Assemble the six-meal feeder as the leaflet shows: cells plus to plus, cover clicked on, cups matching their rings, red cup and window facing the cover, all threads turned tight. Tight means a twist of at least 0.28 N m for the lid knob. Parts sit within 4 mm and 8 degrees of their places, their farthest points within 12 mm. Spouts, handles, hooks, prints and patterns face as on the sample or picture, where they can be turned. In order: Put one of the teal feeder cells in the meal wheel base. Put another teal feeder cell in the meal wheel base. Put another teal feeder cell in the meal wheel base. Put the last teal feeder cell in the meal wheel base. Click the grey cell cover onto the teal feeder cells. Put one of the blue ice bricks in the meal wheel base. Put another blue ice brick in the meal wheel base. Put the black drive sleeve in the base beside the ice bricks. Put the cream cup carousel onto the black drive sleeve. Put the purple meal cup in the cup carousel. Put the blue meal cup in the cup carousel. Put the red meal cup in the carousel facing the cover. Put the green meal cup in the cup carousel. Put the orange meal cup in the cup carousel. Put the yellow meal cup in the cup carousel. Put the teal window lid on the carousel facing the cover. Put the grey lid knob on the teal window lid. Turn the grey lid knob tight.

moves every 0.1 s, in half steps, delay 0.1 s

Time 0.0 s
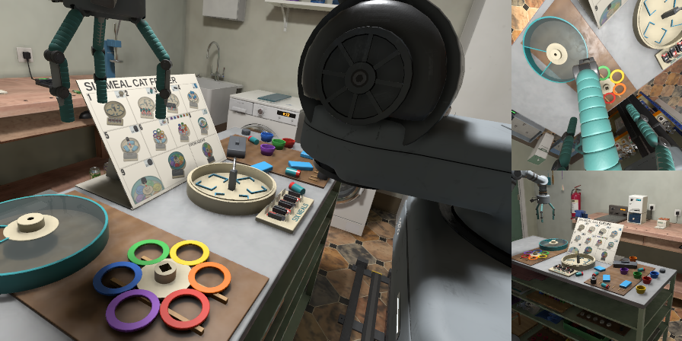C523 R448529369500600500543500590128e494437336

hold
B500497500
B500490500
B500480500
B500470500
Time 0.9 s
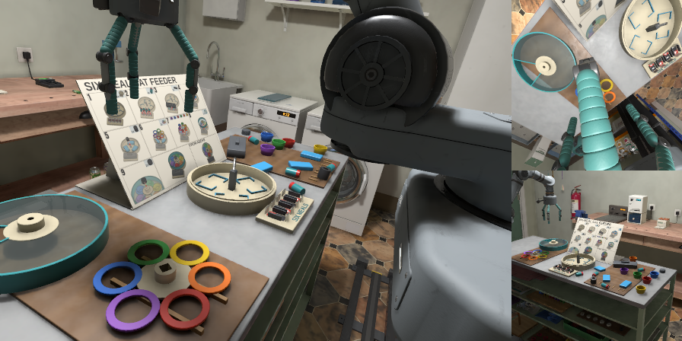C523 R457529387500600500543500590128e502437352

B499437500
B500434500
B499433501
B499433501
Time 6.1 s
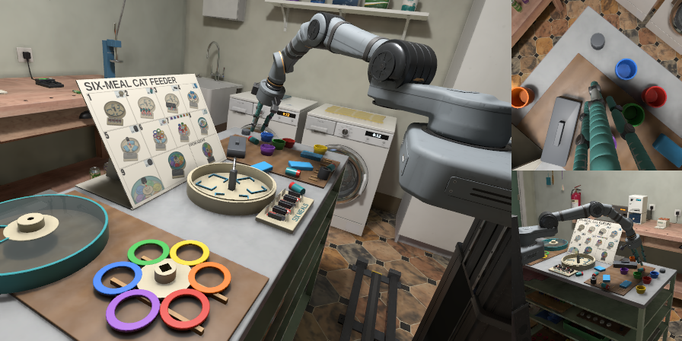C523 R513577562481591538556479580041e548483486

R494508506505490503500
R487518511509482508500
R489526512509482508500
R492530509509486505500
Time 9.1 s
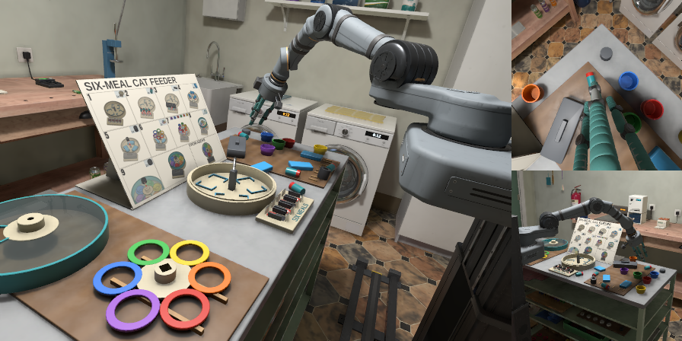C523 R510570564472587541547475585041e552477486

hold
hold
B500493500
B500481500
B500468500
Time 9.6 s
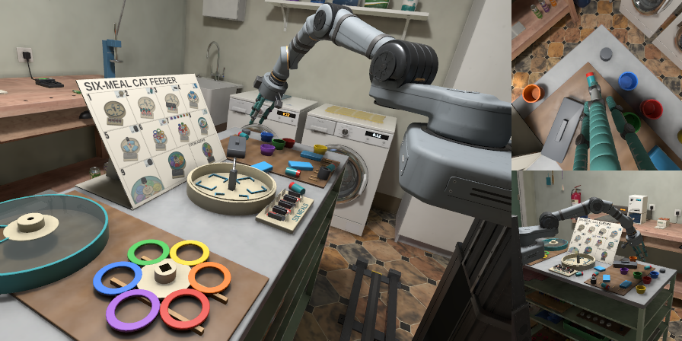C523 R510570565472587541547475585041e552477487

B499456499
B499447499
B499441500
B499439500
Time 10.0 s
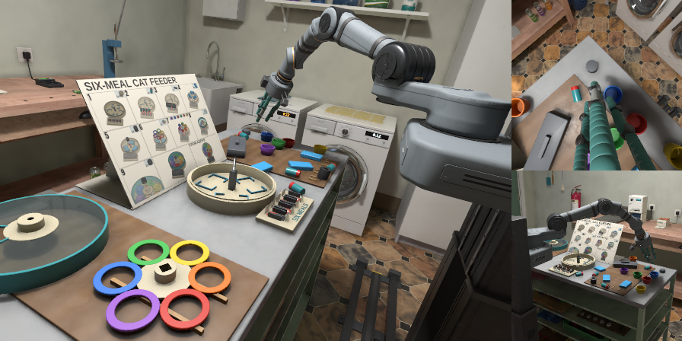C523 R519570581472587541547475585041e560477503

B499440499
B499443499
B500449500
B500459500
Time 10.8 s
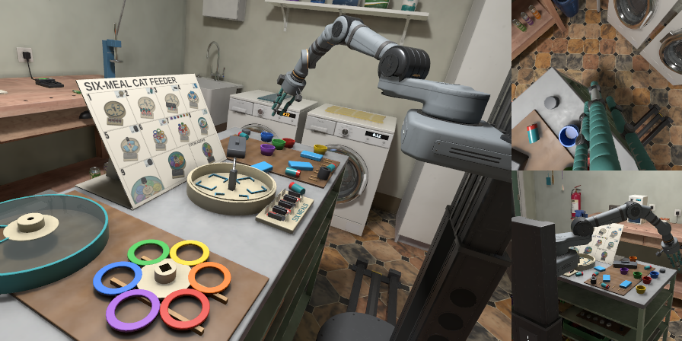C523 R537570619471587541547476585041e578477540

hold
hold
hold
hold
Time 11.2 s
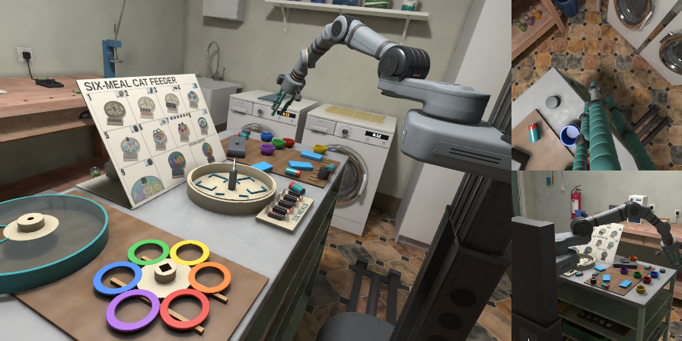C523 R536570618472587541547475585041e577477540

hold
hold
R489504480501494494500
R474510457502486485500
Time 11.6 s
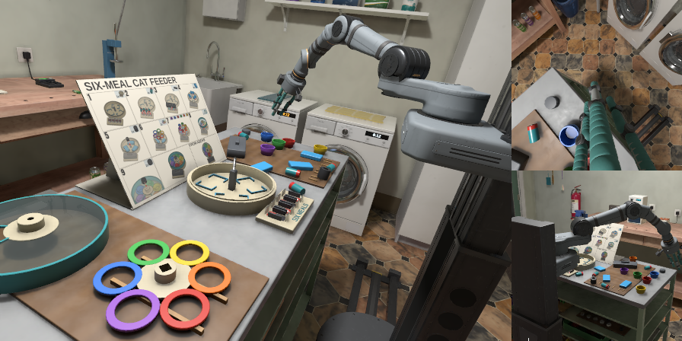C523 R536570618472587541547475585041e578477540

R455516433502480476500
R445518418502476471500
R442520412503472470500
R445520411502470469500
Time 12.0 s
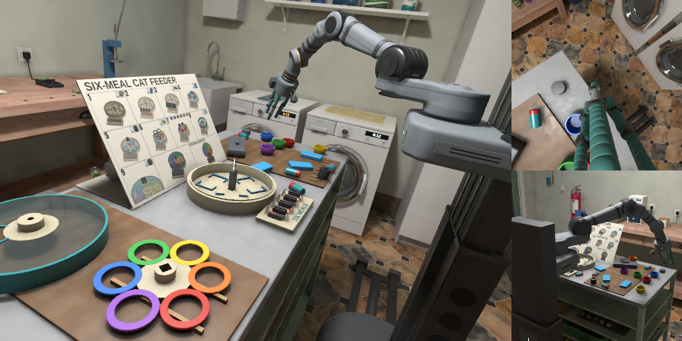C523 R528573605479590539530468590041e567475532

R444522408499470469500
R443522410498472471500
R442520412498472471500
R445518415498472471500
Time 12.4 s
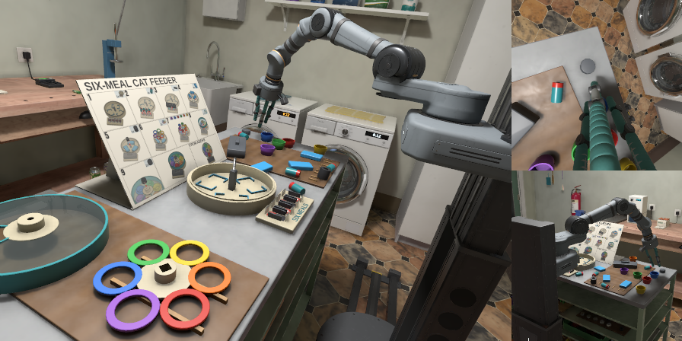C523 R516578585491593536501464593041e553476521

R455516429497476477500
R469512450496482484500
R481508469497490489500
R488506481499494495500
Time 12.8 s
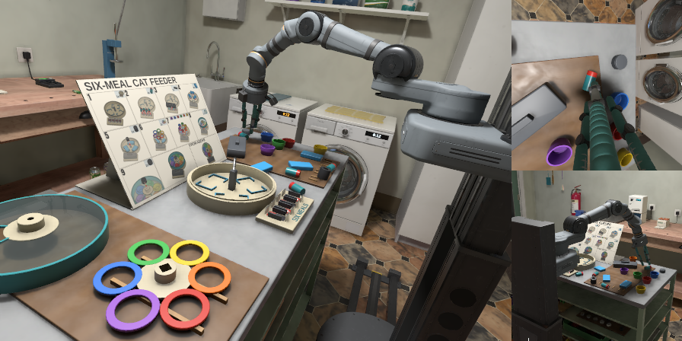C523 R506581570502594533478468592041e543482512

hold
hold
R500500500
hold
hold
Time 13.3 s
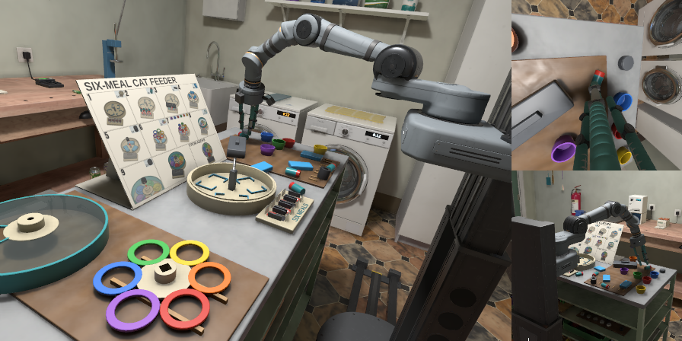C523 R504582568503594533475469592041e541483511

R499484502499502502500
R497470505499508506500
R492480514496526519500
R487502523494544531500
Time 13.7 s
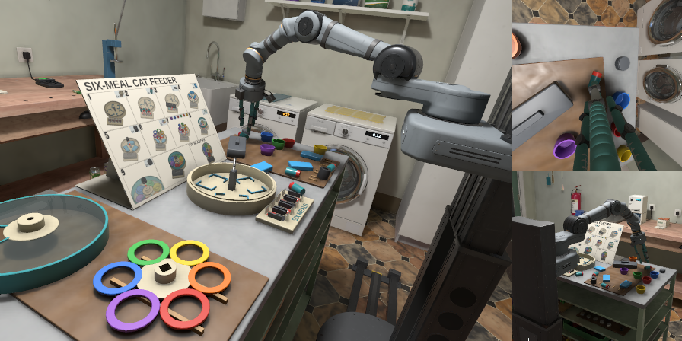C523 R503578568501595532481469593041e542481511

R482512531492552539500
R482514531489550540500
R486512524490542534500
R490508517492534526500
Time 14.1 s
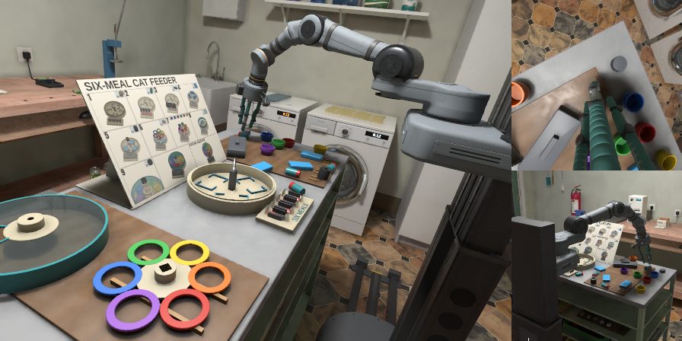C523 R500580575486595528524476594041e546482516

R491504511495522518500
R494504506497512510500
R498502503
R499500502499502502500
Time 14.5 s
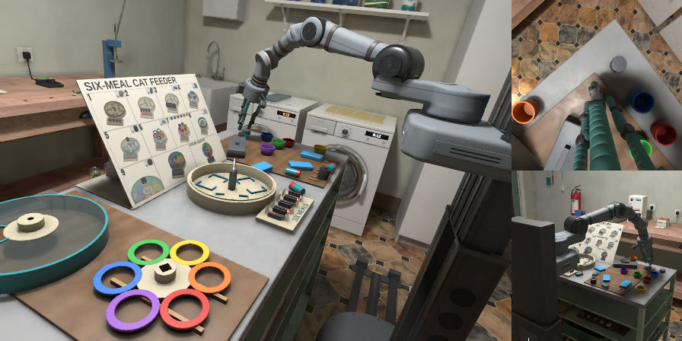C523 R498581577480594527541483590041e548483518

R500500500
hold
hold
R501520498
R501540498502502501500
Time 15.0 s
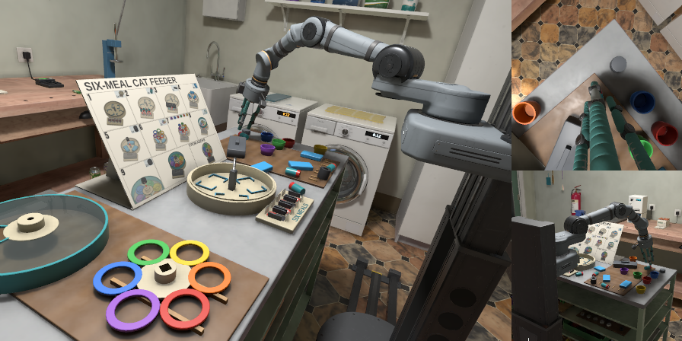C523 R498581577480594527541483590041e549483519

R501538498
R500524500
R500512500
hold
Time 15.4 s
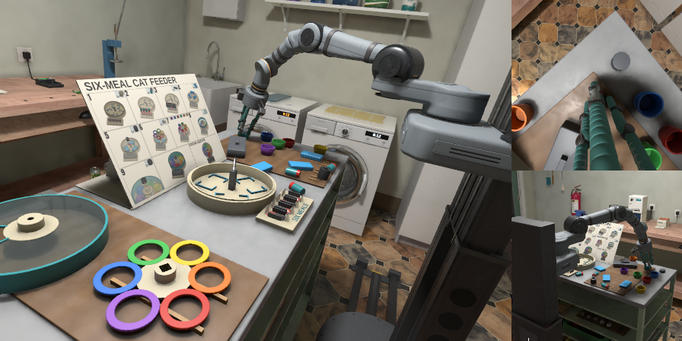C523 R499589577480594528542483589041e548488519

hold
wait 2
R500500500500500500480
hold
hold
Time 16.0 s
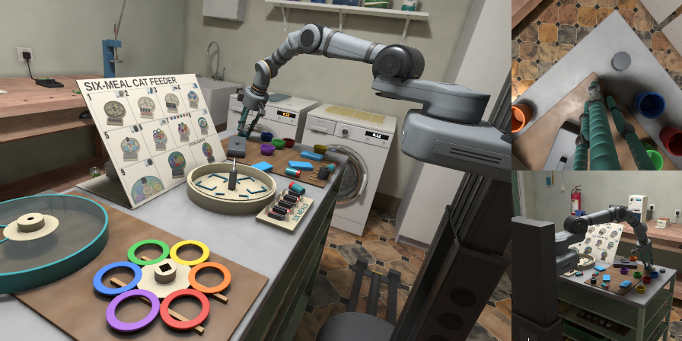C523 R499589577479594528542483589040e548488519

hold
hold
hold
hold
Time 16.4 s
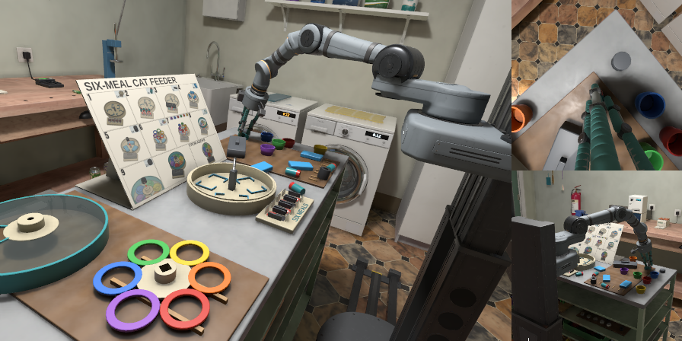C523 R499589577480594528542483589031e548488519

hold
hold
hold
R500474500
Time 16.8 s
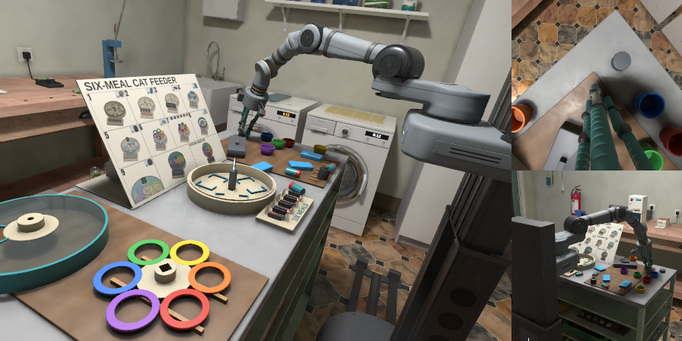C523 R499589577480594528542483589030e548488519

R502446497500502500500
R509422484496510500500
R520414470491522500500
R536440445486542501500
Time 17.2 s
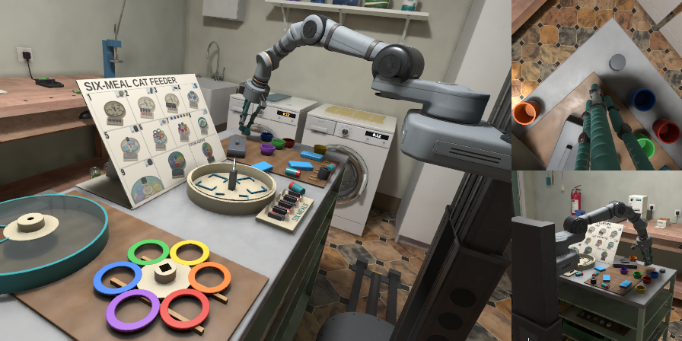C523 R499579575480594528545484588030e549480517

R547476421480558503500
R553498411478566502500
R554504409478568499500
R556506410481568496500
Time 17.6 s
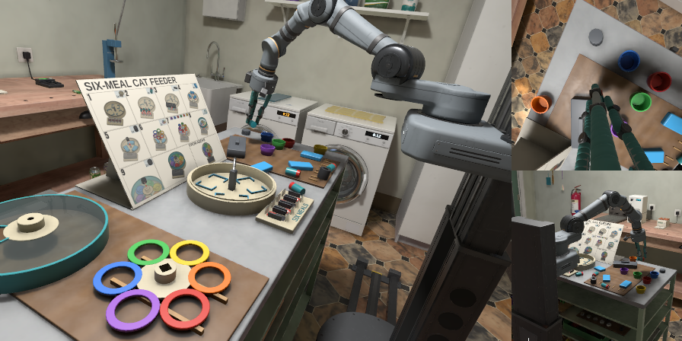C523 R508571560487597522576495565030e550466508

R555506412482570495500
R556506410484570496500e502486453
R556506410485570494500e506482453
R555506407489570491500
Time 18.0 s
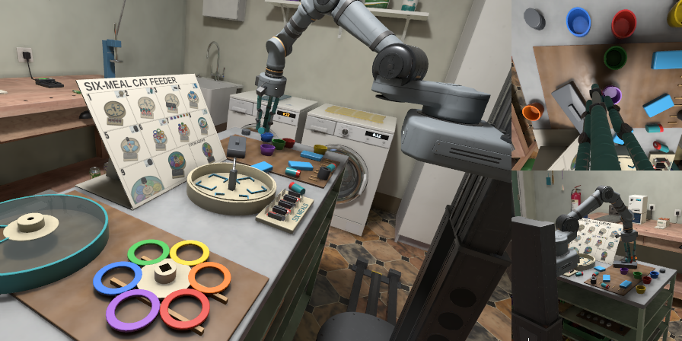C523 R520572541498599513598500520030e551460497

R556506410490570490500
R555506412493570489500
R556504410494570487500
R554504409496570486500
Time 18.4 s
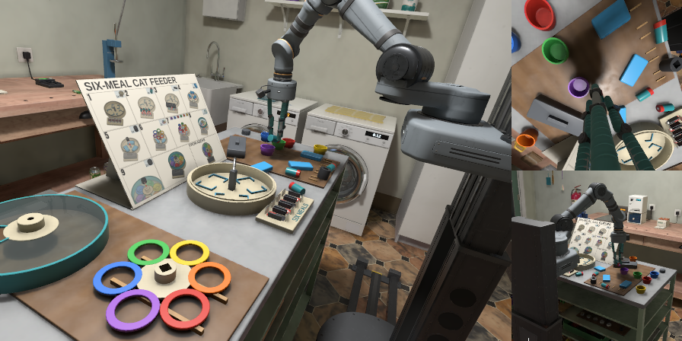C523 R532573521508600504594494468030e553456488

R553504411497570485500
R555504412498568483500
R555504412501568482500
R552504412504566481500
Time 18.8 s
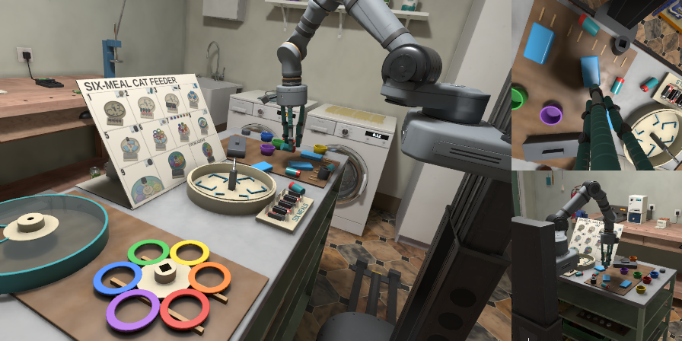C523 R544574501519598495564484425030e554453479

R551504414505564480500
R543502428504556481500
R534502444503544486500
R523500464503528490500
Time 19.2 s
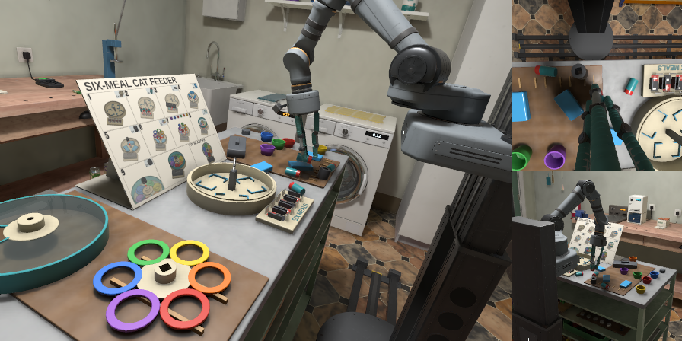C523 R555575483528595488520482404030e555453472

R512500479501516494500
R506500490
hold
R500500500500500500500
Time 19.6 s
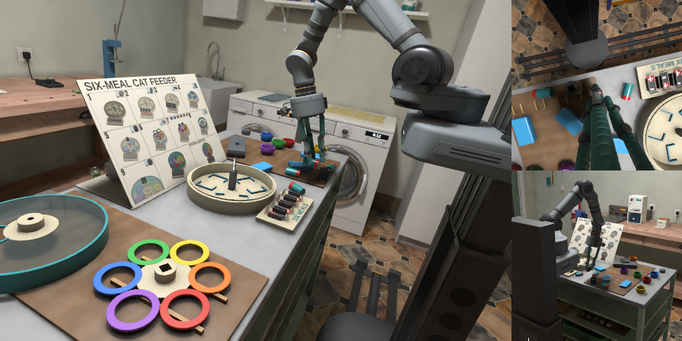C523 R558575478531594485505482402030e555453470

hold
hold
B500501500
B500507500
B501519500
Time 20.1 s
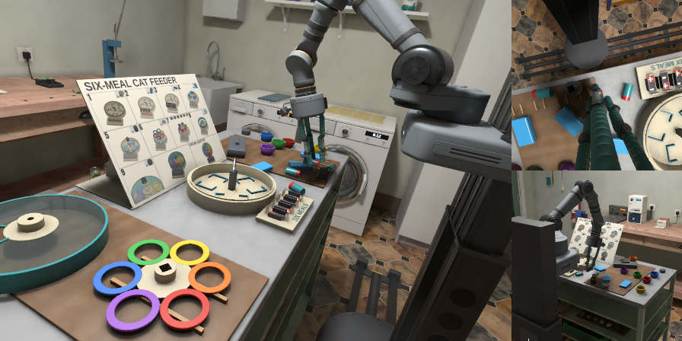C523 R558575477531594485505482402030e555453470

B501532500
B500544500
B500552501
B501558501
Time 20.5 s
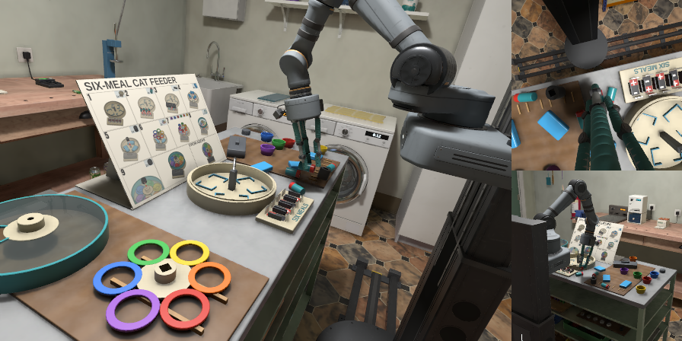C523 R551575464531594484505482402030e549453458

B501561500
B501562500
B501559500
B501552501
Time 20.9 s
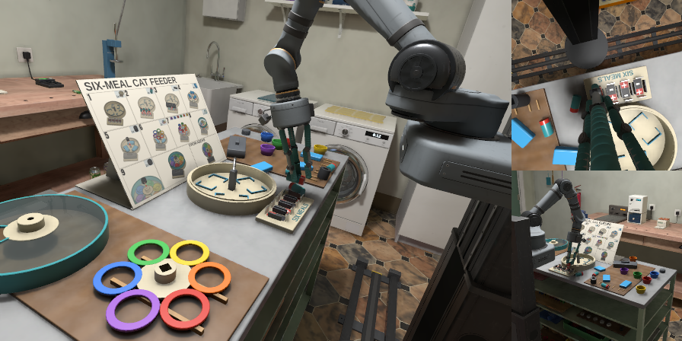C523 R539575439531594485505483402030e538453434

B501543501
B500532500
B500519500
hold
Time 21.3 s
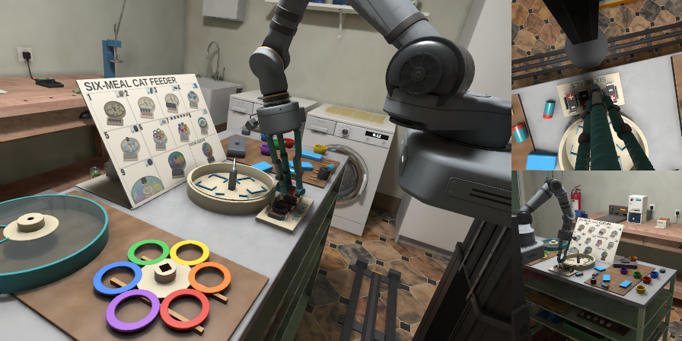C523 R532575423531594485505483402030e529453416

hold
hold
hold
hold
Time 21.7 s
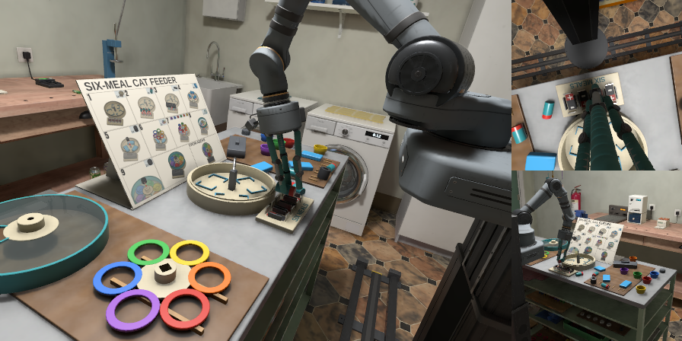C523 R532575423531594485505482402030e528453415

hold
hold
R502502501
R501512503
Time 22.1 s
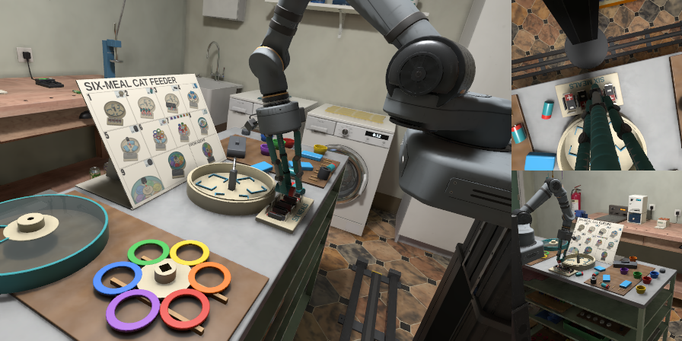C523 R532575423531594485505482402030e528453415

R501522503
R501522505500502500500
R501516505
hold
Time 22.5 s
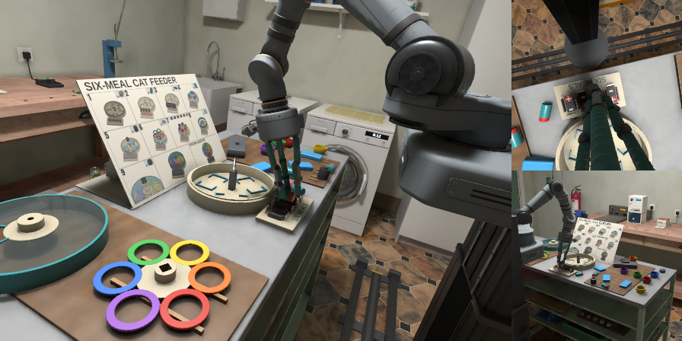C523 R532579423531594484504482402030e527456417

hold
R500500500
hold
hold
hold
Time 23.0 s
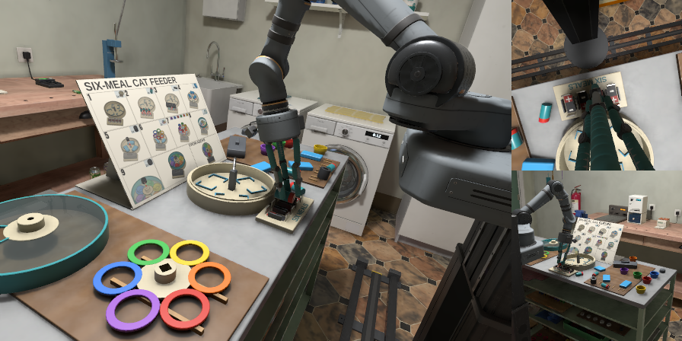C523 R532580424531594484504482402030e527456417

hold
R497502501503500506500
R497506501508500514500
R500510500509500512500
R503512499505500507500
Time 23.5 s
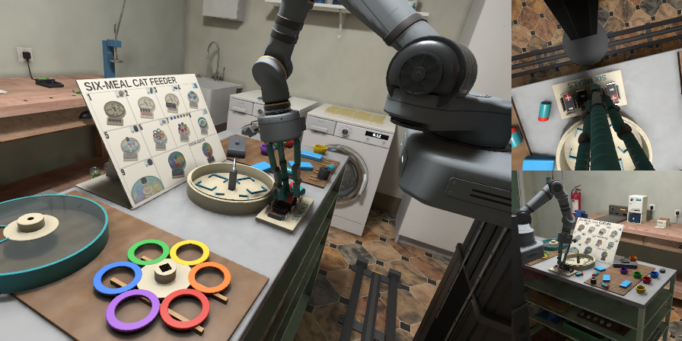C523 R532581424526596487505485401030e529455416

R503510499502500504500
R503506499500500500500
R501504498493500489500
R497504501489500480500
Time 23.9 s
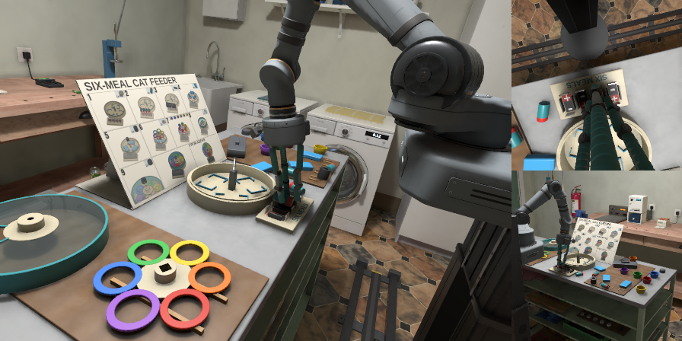C523 R532583424523597490505488401030e530456416

R494508503493500484500
R496512502
R500510500
R500506500
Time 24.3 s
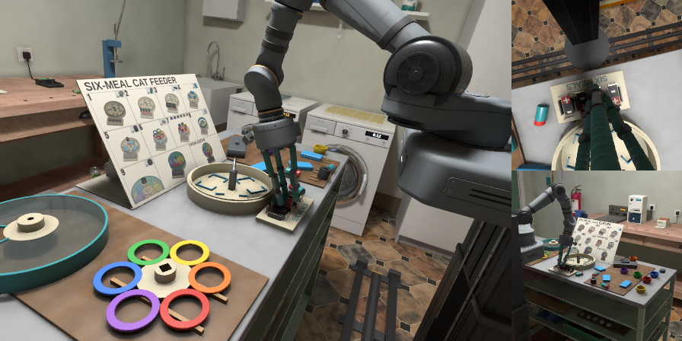C523 R532584424533593484504482402030e524461419

R500506500
hold
hold
hold
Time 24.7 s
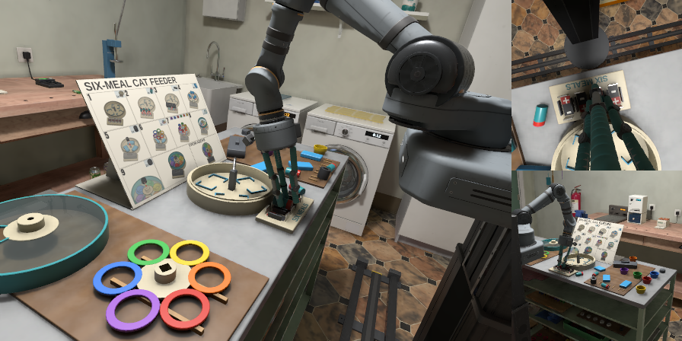C523 R532585424533593484504482402030e524461419

R500502500500500500510
R500502500500500500506
hold
hold
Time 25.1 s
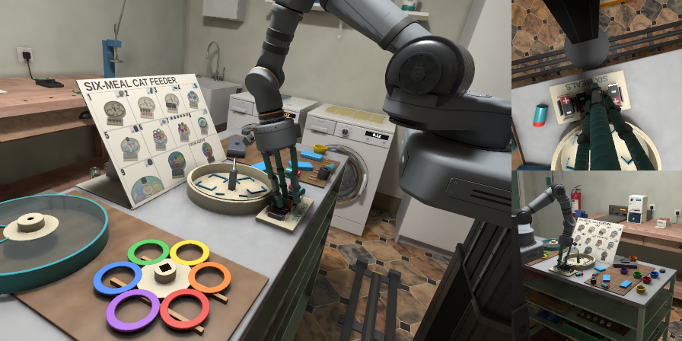C523 R532585424533593484504482402037e524462419

R500494500
R500482500
R500480500
hold
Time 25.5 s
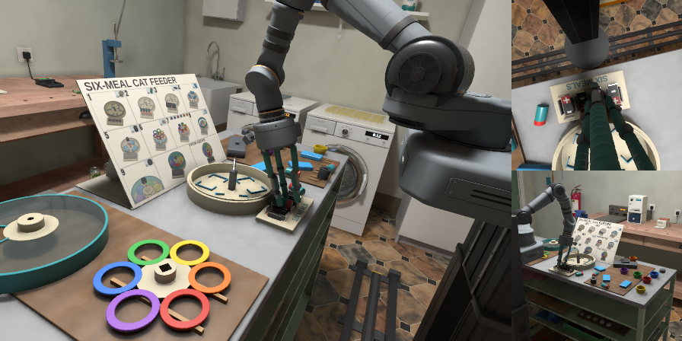C523 R532584424532593485504482402036e525460419

hold
hold
hold
hold
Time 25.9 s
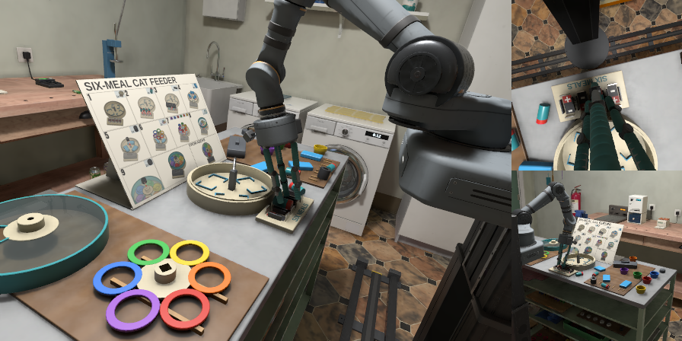C523 R532582424532593485504482402036e525459418

hold
R500500500500500500477
hold
hold
hold
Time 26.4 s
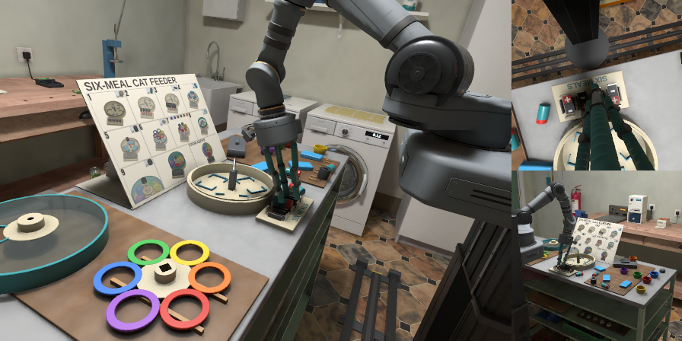C523 R532582424532593485504482402027e525459418

hold
hold
R500504500
R500510500
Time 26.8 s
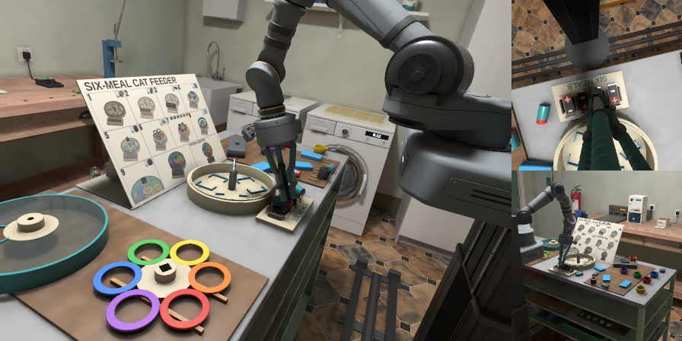C523 R532582424532593485504482402013e525459418

R500516500
R498522499
R497522501
R499524502
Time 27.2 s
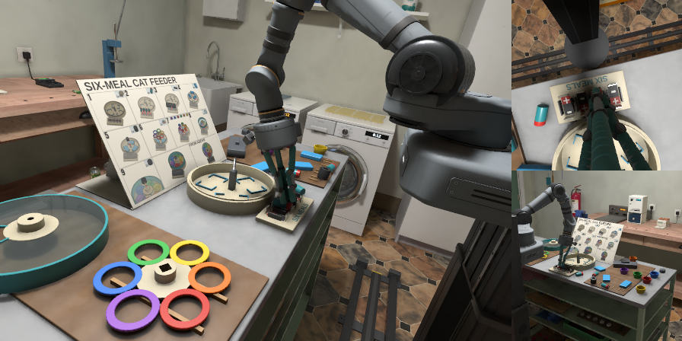C523 R532584424532593484504482402013e524461419

R499526502
hold
R500518500
R500508500
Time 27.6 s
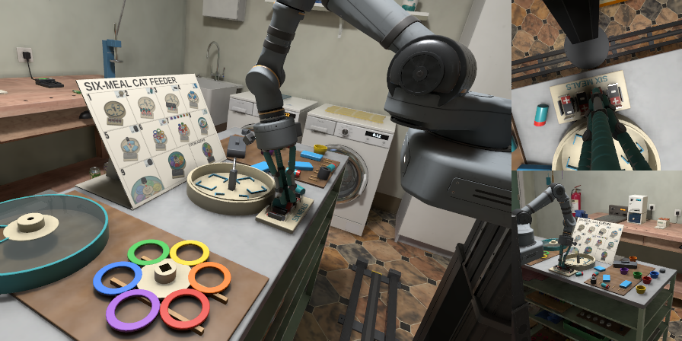C523 R532585424532593485504482402013e524461419

R500502500
hold
R500502500
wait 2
R500478500500500500527
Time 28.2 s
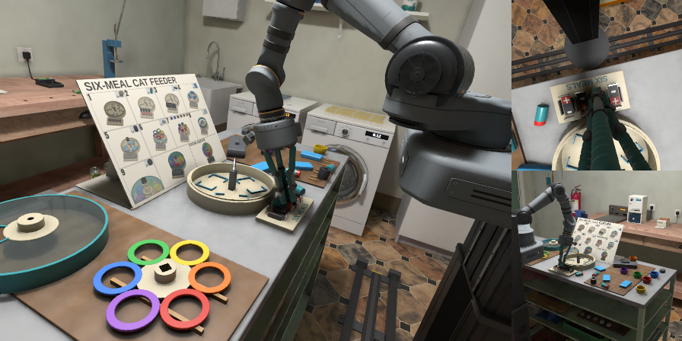C523 R532584424532593485504482402013e524461419

R500456507
R510456543499500497500
R520470581498500496500
R525488609498500496500
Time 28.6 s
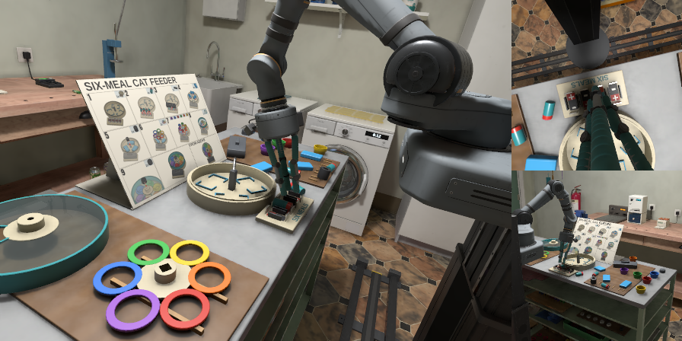C523 R533577427533593485504483402026e527456419

R527504617498500496500
R529508618498500496500
R529508618499498495500
R529510618
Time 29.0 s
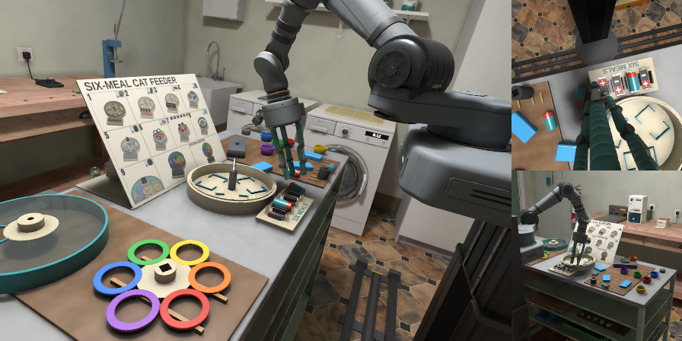C523 R539576452535592482503480402040e531459438

R528510615499500497500
R523508596
R519506575501498498500
R512504548
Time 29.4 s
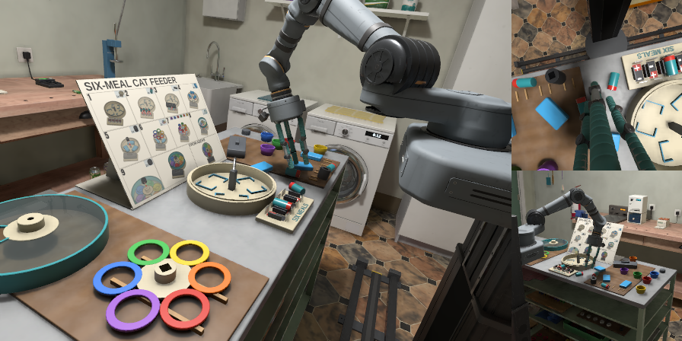C523 R545578477538591481503478402040e535467455

R506502526
R502500513
hold
hold
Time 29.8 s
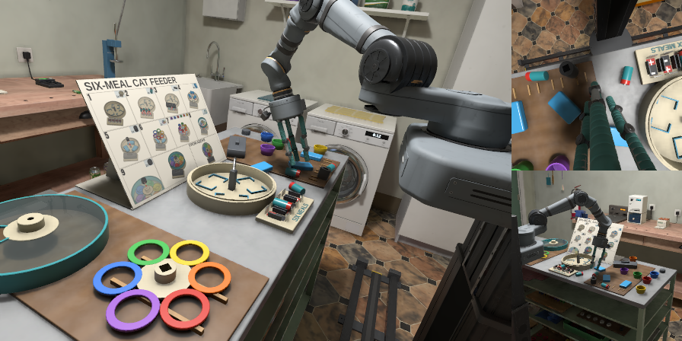C523 R546579484538591482504479402040e536470460

hold
hold
R500516507500494500500
R501530514500490500500
R500536512500492500500
